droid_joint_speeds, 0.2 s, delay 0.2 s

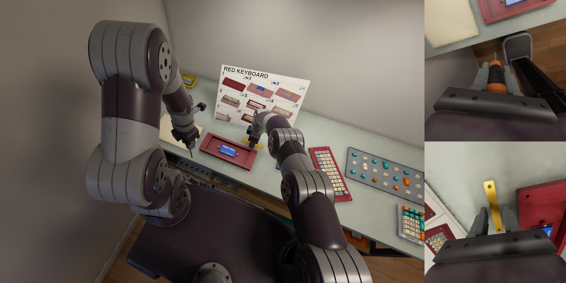R joints -25 94 3 36 0 47 -63, 546 35 873, 0 -1 -100, -100 3 0, 34. L joints 16 -5 44 120 0 21 137, 295 258 1115, 0 0 -100, -44 -90 0, 30. Torso joints 896. Base. Head 24 60. Camera 4 29 1755, 45 20 -87, 41 -91 0

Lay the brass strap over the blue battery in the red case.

[0.00, 0.06, -0.04, -0.06, 0.00, 0.06, 0.00, 1.00, 0.00, 0.00, 0.00, 0.00, 0.00, 0.00, 0.00, 1.00, 0.000, 0.000, 0.000, 0.00, 0.00, 0.00]
